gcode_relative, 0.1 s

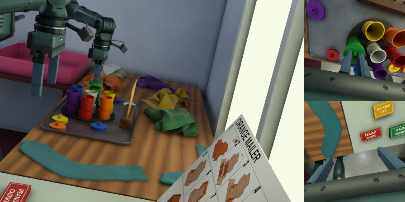R 378 -381 1033, 0 0 -100, 0 -100 0, 110. L 408 277 905, -1 0 -100, 1 -100 0, 14. Base. Camera 610 -1281 1292, 2 96 -27, 98 3 18

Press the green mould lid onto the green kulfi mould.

T2 G91 G1 X0.2 Y0.1 Z-7.1 A0.0 B0.0 C0.0 S0.4
